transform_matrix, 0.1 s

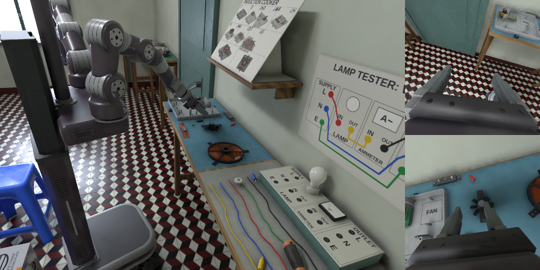R 556 -90 97, 69 -25 -68, -35 -94 -1, 50. L 215 503 142, 74 -13 -66, -19 -98 -2, 94. Base. Camera -149 -1022 603, 53 70 -49, 81 -58 5
right matrix: 0.635 -0.354 0.687 0.556 -0.251 -0.935 -0.250 -0.090 0.731 -0.013 -0.682 0.097; gripper: 0.050
left matrix: 0.643 -0.186 0.743 0.215 -0.135 -0.982 -0.129 0.503 0.754 -0.018 -0.657 0.142; gripper: 0.094
base: 0.000 0.000 0.000

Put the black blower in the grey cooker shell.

right matrix: 0.634 -0.354 0.687 0.556 -0.251 -0.935 -0.250 -0.090 0.731 -0.014 -0.682 0.097
left matrix: 0.643 -0.185 0.743 0.214 -0.134 -0.983 -0.129 0.502 0.754 -0.017 -0.657 0.143
base: -0.008 -0.025 0.000
